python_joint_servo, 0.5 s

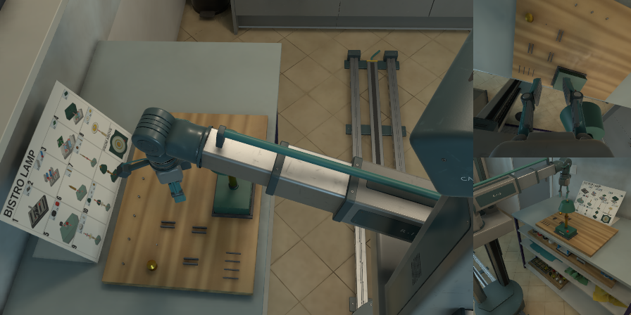R joints -80 100 115 115 0 -100 -31, 171 667 266, 0 -1 -100, 94 35 0, 39. Torso joints 707. Base. Camera -320 394 1218, 52 13 -85, 11 -99 -8
arm.servo_j([-1.393, 1.741, 0.115, 0.115, -0.004, -1.746, -0.533])
arm.gripper.move(0.039)
torso.move(0.707)
base.move(0.000, 0.000, 0.000)

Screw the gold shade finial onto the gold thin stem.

arm.servo_j([-1.534, 1.580, 0.142, 0.143, -0.003, -1.581, -0.706])
